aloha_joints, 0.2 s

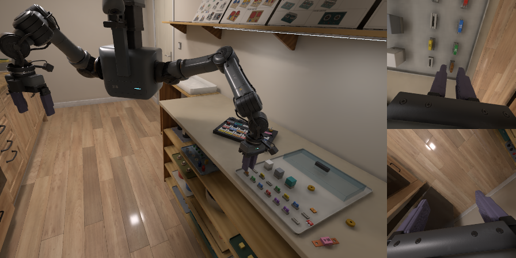R joints 136 5 -132 70 -74 55 145, 566 -113 279, 0 0 -100, 0 100 0, 94. L joints -43 122 5 71 -56 35 -50, 437 670 50, 0 0 -100, 56 -83 0, 22. Torso joints 600. Base. Camera 1123 503 572, -88 -9 -47, -13 99 5
[-0.752, 2.132, 0.087, 1.231, -0.969, 0.609, -0.876, 0.24, 2.372, 0.091, -2.309, 1.228, -1.299, 0.952, 2.530, 1.00, 0.600, 0.000, 0.000, 0.000]

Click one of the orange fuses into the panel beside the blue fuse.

[-0.784, 2.130, 0.099, 1.220, -0.956, 0.614, -0.859, 0.24, 2.372, 0.091, -2.309, 1.228, -1.299, 0.952, 2.530, 1.00, 0.600, 0.000, 0.000, 0.000]
